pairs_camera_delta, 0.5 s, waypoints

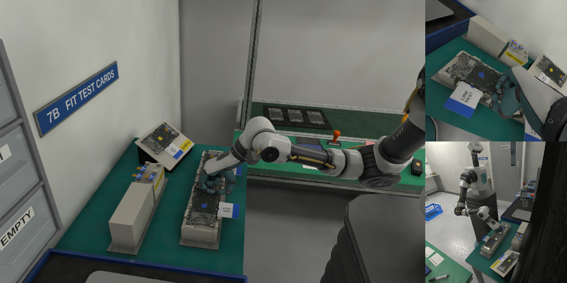R 8 152 815, -6 92 39, -99 -10 9, 4, tips 18 33 107, 18 60 108, 7 44 74, -10 40 66, -21 39 60. Base. Camera 594, 4 -86 -51

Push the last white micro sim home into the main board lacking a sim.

position x=+1 y=-4 z=+7 grip=-1 thumb thumb_x=-1 thumb_y=+1 thumb_z=+0 index index_x=+0 index_y=+0 index_z=+0 middle middle_x=+0 middle_y=+0 middle_z=-1 ring ring_x=+0 ring_y=+0 ring_z=+0 little little_x=+0 little_y=+0 little_z=+0 | base forward=+0 left=+0 turn_left=+0.0
